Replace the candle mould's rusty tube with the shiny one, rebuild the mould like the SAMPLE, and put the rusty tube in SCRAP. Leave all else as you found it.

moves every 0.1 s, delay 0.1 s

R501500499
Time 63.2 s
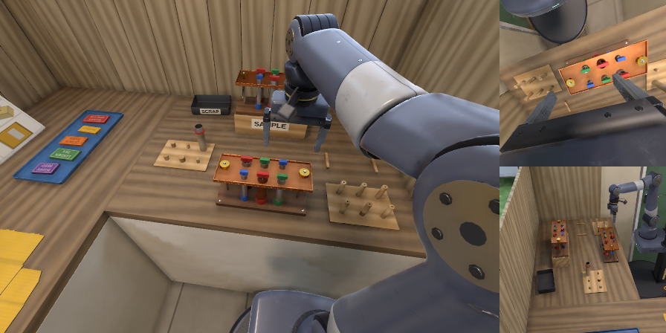C549 R527589343500600500401500516110e543525261

B500504500
B499514500
R499499500 B498528500
B498542500
B498552500
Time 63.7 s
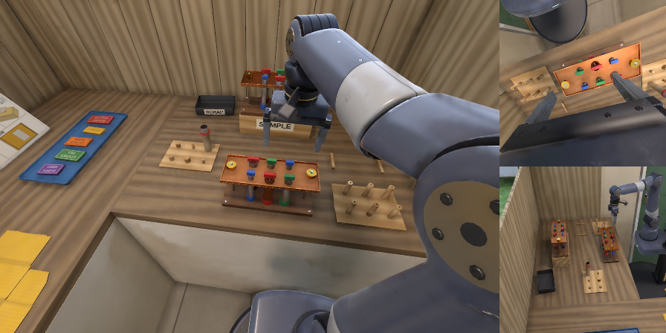C548 R523591344500600500401500516110e540527262

B497558500
B496560500
B497559500
B497554500
B498546500
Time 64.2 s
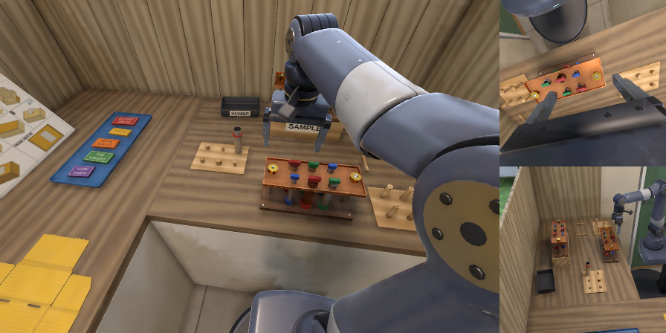C549 R525587342500600500401500517110e543523259

B498534500
B499521500
B499508500
hold
hold
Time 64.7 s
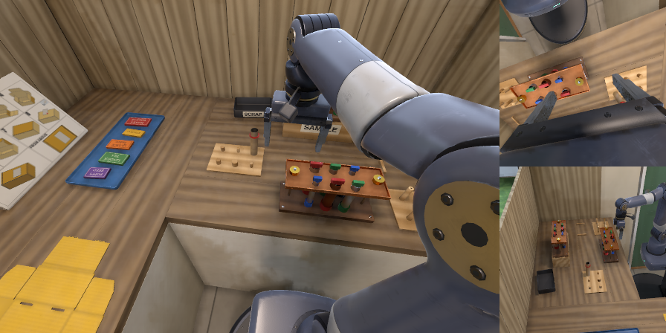C548 R525589348500600500401500516110e541525265

hold
hold
hold
hold
R501496499e500497500
R501489499e500490500
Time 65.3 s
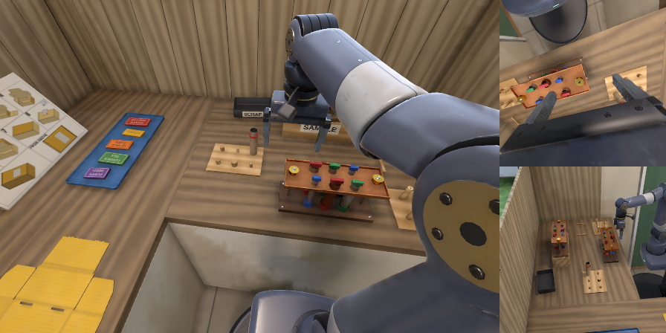C548 R524589348500600500401500516110e540525266

R501481500e500483500
R500476500e500480500
R500475500e500479500
R501478499e500479500
R501481499e500479500
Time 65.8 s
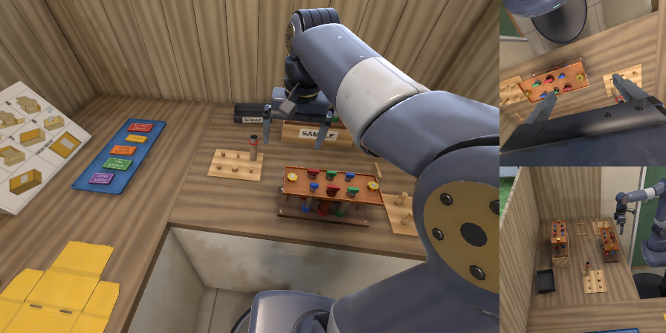C548 R525590347500600500401500516110e541528265

R501486499e500480500
hold
hold
hold
hold
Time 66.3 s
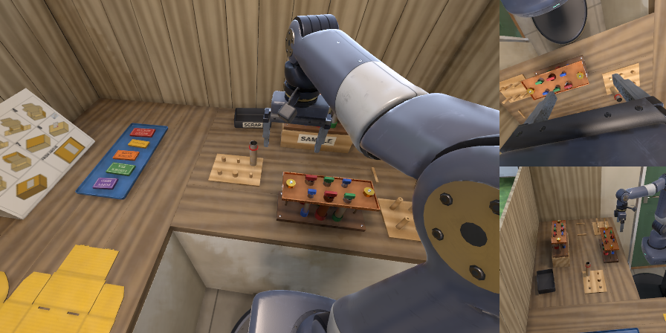C548 R523589346500600500401500516110e540525264

hold
R506503500500493500460
R512507499500486500460
R518510499500479500460
R522512498500474500460
R525514498500471500460
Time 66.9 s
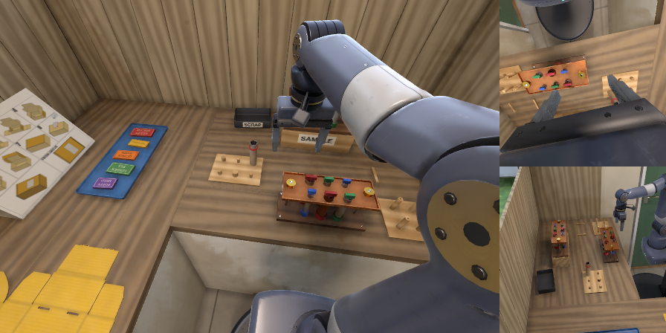C548 R528591346500600500400500497089e540525264

R525514498500471500460
R525514499500471500460
R525514499500470500464
R524514498500470500500
R524514498501470500500
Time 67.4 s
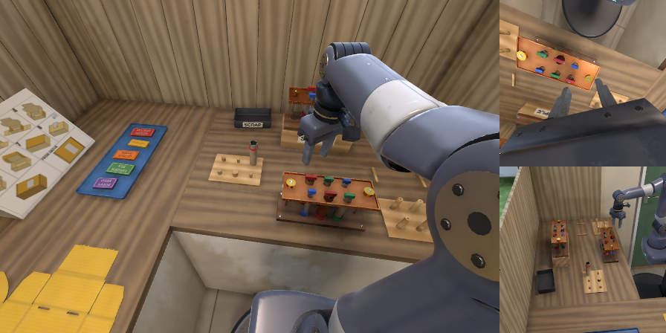C548 R539598346500600500413499450048e542525264

R525515498501470499500
R525515498500471499500
R525515499500471500500
R527516499500473500500
R533521498500479499500
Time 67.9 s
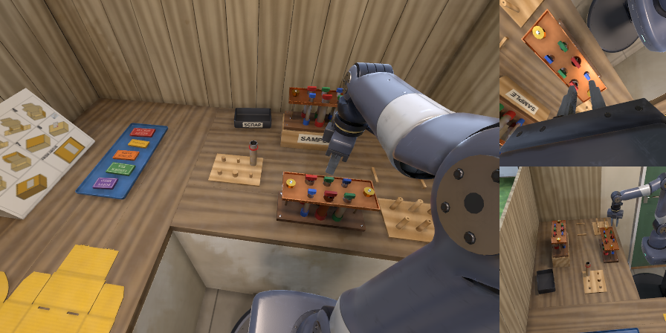C548 R552607346500600500452500412026e544525265

R537525498500486499500
R535525498500491500500
R530521498500493500500
R522516498500495499500
R514511499500497499500
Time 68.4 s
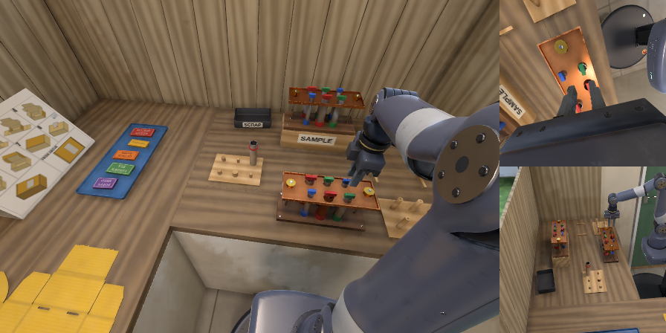C548 R572620345499600500483500401026e548526272

R507505499501498500500
hold
hold
hold
R498510497
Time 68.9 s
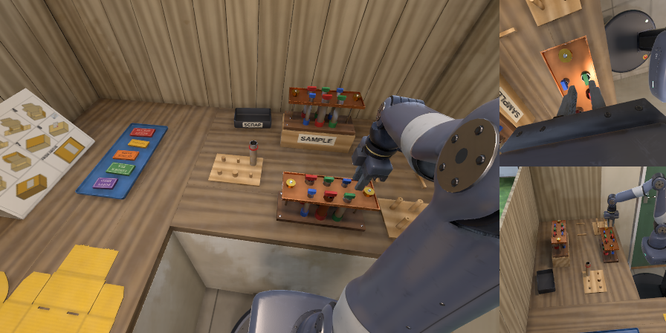C548 R575623345500600500486500401026e549527274

R495521495500499500500
R496525496
R499523498
R500519499
R500515499
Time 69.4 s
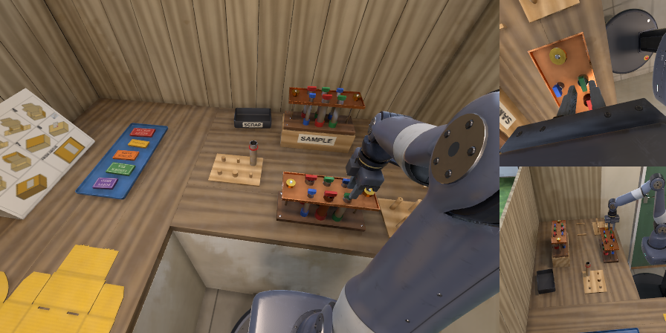C548 R574632343500600500487500401026e550528277

R500508499
hold
hold
hold
hold
R500500500500500500481
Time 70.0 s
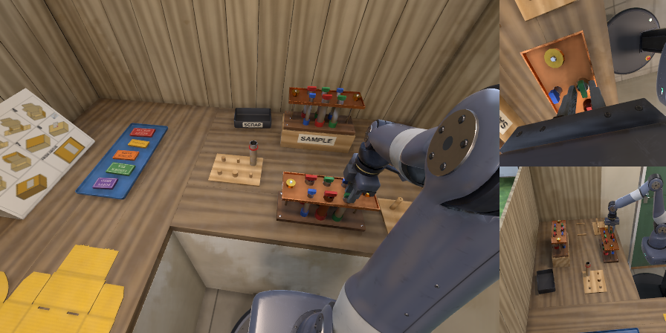C548 R574637343500600500487500401026e551528279

hold
hold
hold
hold
hold
R501493499
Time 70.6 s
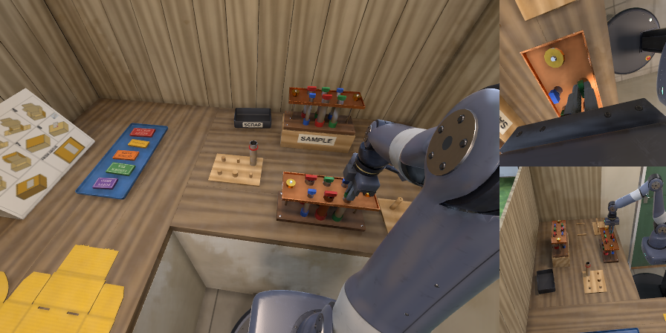C548 R574637343500600500487500401009e551528279

R501482499
R500470500500500499500
R500459500
R500453500
R500451499
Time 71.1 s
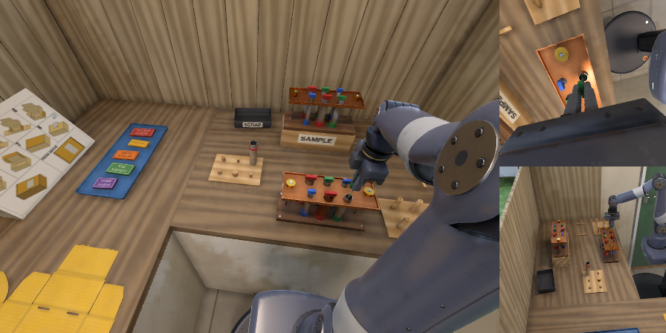C548 R574622344501600500487500401009e549527273

R500458499
R500468500
R500481500
R500492500
hold
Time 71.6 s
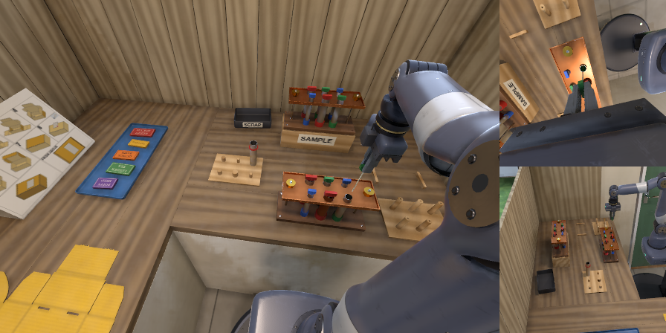C548 R574605344501600500487500401009e547525266

R501500499
hold
R508499498
R520498497
R534497495
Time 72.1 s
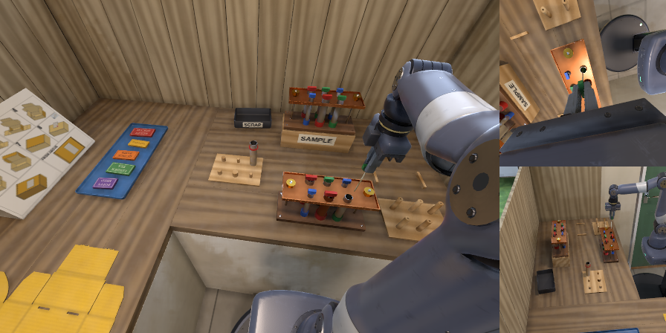C548 R576604343501600500487500401009e547525266

R547496493
R554497492500500500500
R556500492
R556501492
R557503492
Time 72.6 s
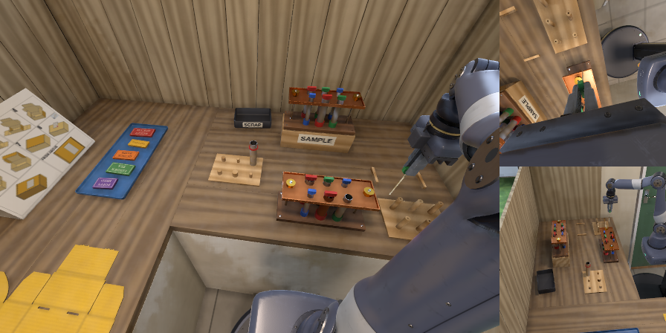C548 R602603340500600500487500401009e554527271

R555504492
R555504491
R555505491
R555507492
R553512492
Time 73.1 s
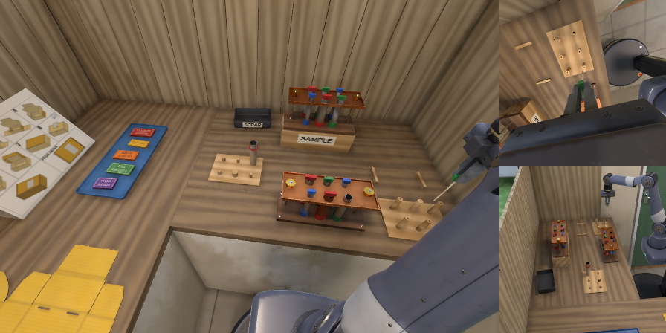C548 R633606336500600500487500401009e569532279

R551520492
R542526494
R531531496
R520530497
R510524498
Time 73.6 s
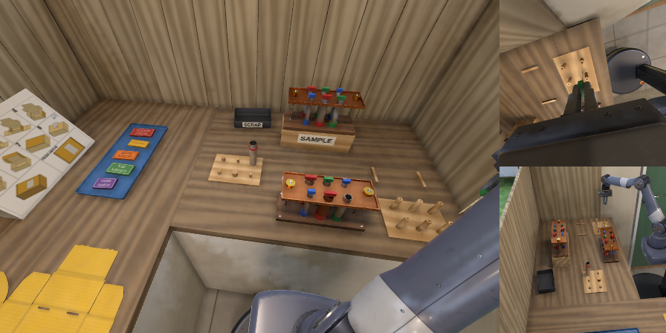C548 R657621332500600500486500401009e588545285

R504514499
R500505499500500500500
hold
hold
hold
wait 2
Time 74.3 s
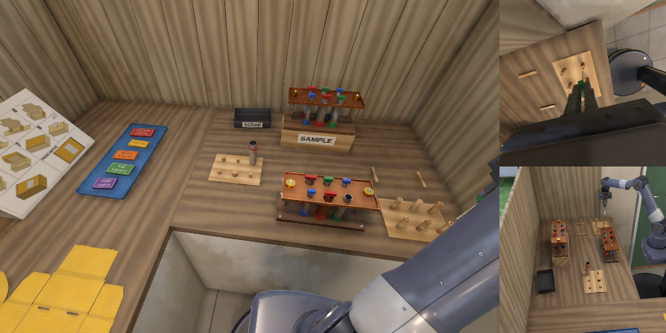C548 R657624332500600500487500401009e590545286

hold
R498499499
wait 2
R500499500
R500501500
R501508499
R502514498
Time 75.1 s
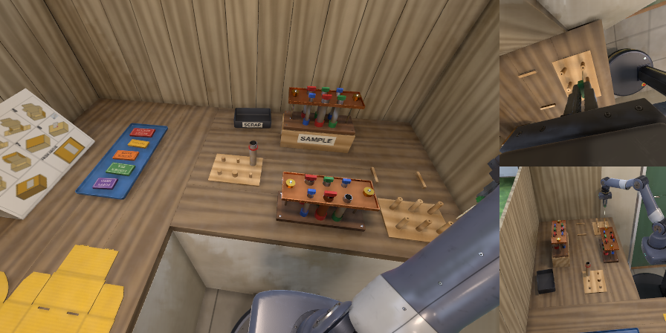C548 R657624333500600500487500401009e590545286

R502513498
R500510499
R499509499
R499512499
R500520500
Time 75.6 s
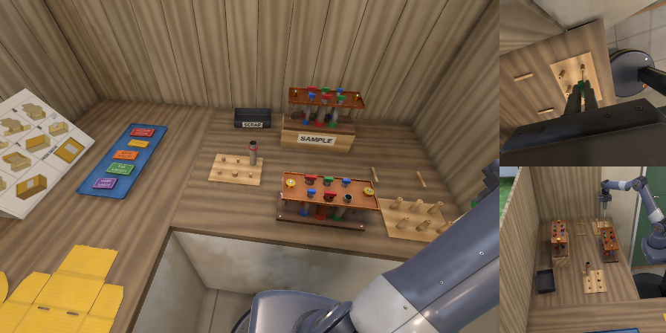C548 R658630332500600500487500401009e591547287

R500527500
R499528499
R499524499
R500516499
R500509500
